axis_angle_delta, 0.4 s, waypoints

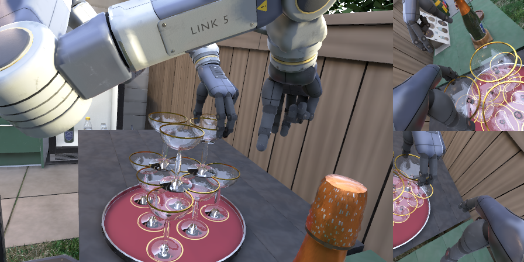R 440 -449 1015, 0 0 -100, 80 61 0, 96, tips 15 -12 123, 24 106 124, 6 106 125, -10 40 66, -22 39 59. L 425 -252 970, 0 1 -100, -20 98 1, 85, tips 15 5 124, 24 -95 125, 6 -95 125, -10 -43 56, -22 -42 51. Base. Camera 137 -791 1141, 41 86 -30, 91 -39 13

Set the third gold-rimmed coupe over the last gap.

right position: 0.0 0.0 0.0; thumb: 0.0 0.0 0.0; index: 0.0 0.0 0.0; middle: 0.0 0.0 0.0; ring: 0.0 0.0 0.0; little: 0.0 0.0 -0.1
left position: 0.1 0.1 2.2; rotation: 0.08 0.14 0.99 1.0; gripper: 9.4; thumb: 0.0 0.4 0.0; index: 0.0 -0.6 0.0; middle: 0.0 -0.6 0.0; ring: 0.0 0.0 0.0; little: 0.0 0.0 0.0
base: 0.0 0.0 0.0
